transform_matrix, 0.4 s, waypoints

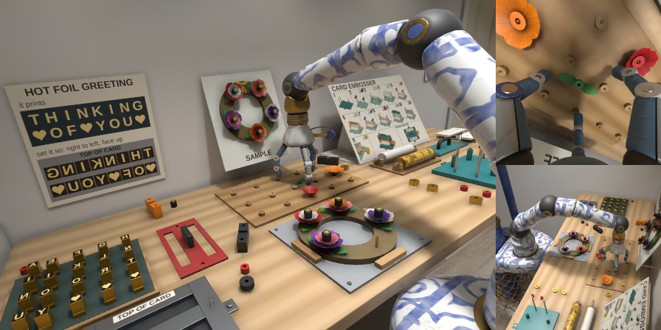R 615 -42 39, -1 0 -100, -17 99 0, 104, tips 0 -54 147, 55 32 147, -54 31 147. Base. Camera 6 460 344, 83 -45 -32, -50 -86 -9
matrix: -0.986 -0.167 -0.009 0.615 -0.167 0.986 -0.004 -0.042 0.009 -0.003 -1.000 0.039; gripper: 0.104; thumb: 0.000 -0.054 0.147; index: 0.055 0.032 0.147; middle: -0.054 0.031 0.147
base: 0.000 0.000 0.000

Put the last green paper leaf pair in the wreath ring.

matrix: -0.986 -0.169 -0.008 0.615 -0.169 0.986 -0.004 -0.041 0.009 -0.003 -1.000 0.035; gripper: 0.078; thumb: 0.000 -0.048 0.146; index: 0.040 0.023 0.147; middle: -0.039 0.022 0.147
